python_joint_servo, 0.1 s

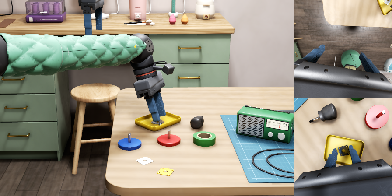R joints 86 2 -96 64 71 -78 78, 948 185 29, 30 -7 -95, -22 -98 0, 37. L joints 98 65 -87 113 97 -98 48, 698 380 243, 0 0 -100, 0 -100 0, 110. Torso joints 579. Camera 1163 -1177 555, -17 93 -32, 98 18 0
right.servo_j([1.495, 0.036, -1.677, 1.114, 1.231, -1.356, 1.357])
right.gripper.move(0.037)
left.servo_j([1.713, 1.138, -1.523, 1.967, 1.686, -1.707, 0.839])
left.gripper.move(0.110)
torso.move(0.579)

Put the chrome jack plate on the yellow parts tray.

right.servo_j([1.526, 0.046, -1.648, 1.145, 1.247, -1.402, 1.361])
right.gripper.move(0.051)
